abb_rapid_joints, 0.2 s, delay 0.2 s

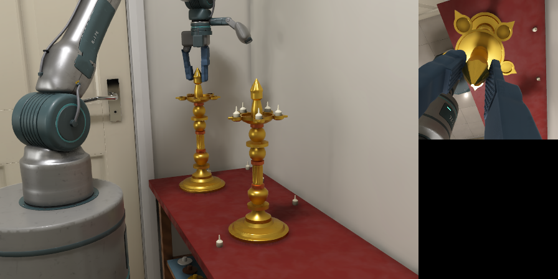R joints -36 30 73 0 76 161, 531 361 363, 0 1 -100, 81 -58 -1, 29. Torso joints 127. Base. Camera -44 -1100 520, 37 90 -22, 92 -38 -3
MoveAbsJ [-35.7,30.3,73.3,0.4,76.1,161.3], vmax, fine, tool0;
g_MoveTo 29.4;
Set_torso [127.2];
Set_base [0.0,0.0,0.0];

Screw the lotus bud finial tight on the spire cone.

MoveAbsJ [-35.6,30.8,72.4,0.3,76.8,155.5], vmax, fine, tool0;
g_MoveTo 39.5;
Set_base [0.2,-0.1,0.0];
